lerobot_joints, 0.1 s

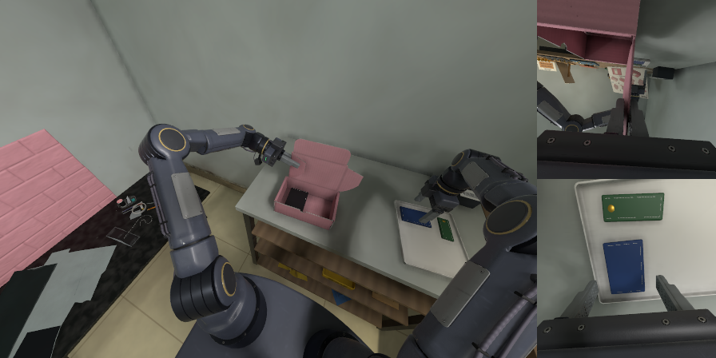R joints -4 46 -21 60 -5 72 75, 601 -312 61, 1 0 -100, -99 -11 -1, 84. L joints 36 43 33 80 33 75 71, 533 152 154, 1 -96 -27, 100 2 -4, 7. Torso joints 386. Base. Camera 44 35 617, 60 29 -75, 43 -90 0
{"right_j1.pos": -3.7, "right_j2.pos": 46.3, "right_j3.pos": -20.6, "right_j4.pos": 59.8, "right_j5.pos": -5.0, "right_j6.pos": 71.7, "right_j7.pos": 74.8, "right_grip.pos": 76, "left_j1.pos": 36.2, "left_j2.pos": 43.2, "left_j3.pos": 33.2, "left_j4.pos": 79.6, "left_j5.pos": 33.1, "left_j6.pos": 74.5, "left_j7.pos": 71.1, "left_grip.pos": 6, "t1.pos": 385.5, "forward.pos": 0.0, "left.pos": 0.0, "turn_left.pos": 0.0}

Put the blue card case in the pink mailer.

{"right_j1.pos": -3.0, "right_j2.pos": 47.4, "right_j3.pos": -20.5, "right_j4.pos": 60.3, "right_j5.pos": -4.8, "right_j6.pos": 70.0, "right_j7.pos": 74.7, "right_grip.pos": 69, "left_j1.pos": 36.2, "left_j2.pos": 43.3, "left_j3.pos": 33.2, "left_j4.pos": 79.5, "left_j5.pos": 33.2, "left_j6.pos": 74.6, "left_j7.pos": 71.1, "left_grip.pos": 4, "t1.pos": 385.5, "forward.pos": 0.0, "left.pos": 0.0, "turn_left.pos": 0.0}
